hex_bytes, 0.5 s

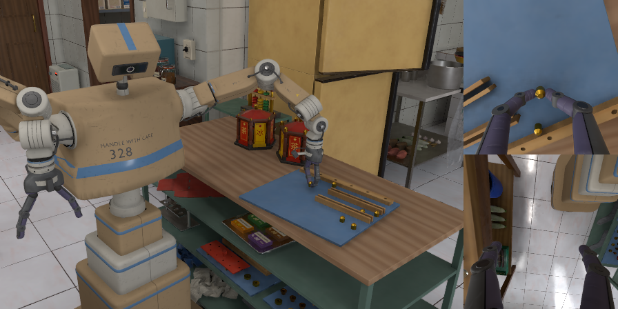R -448 601 994, 0 100 0, 74 0 68, 126, tips 0 -74 146, 0 74 147. L 310 755 1558, 0 100 0, -28 0 96, 12, tips 0 14 145, 0 -14 146. Base. Camera 790, 0 38 92, 100 -1 0

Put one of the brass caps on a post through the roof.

8058027FD8008008000008008008008008008008D2C945FA800800800FFF800800800800800800800800800
